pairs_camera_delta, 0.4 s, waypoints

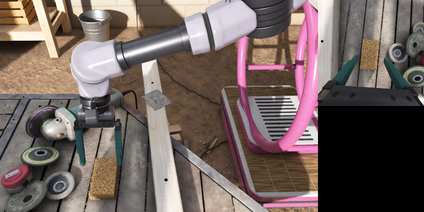R -147 137 696, 1 94 34, -100 1 -1, 80. Camera 1313, -1 -74 -67

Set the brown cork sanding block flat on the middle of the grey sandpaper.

position x=+5 y=+41 z=+15
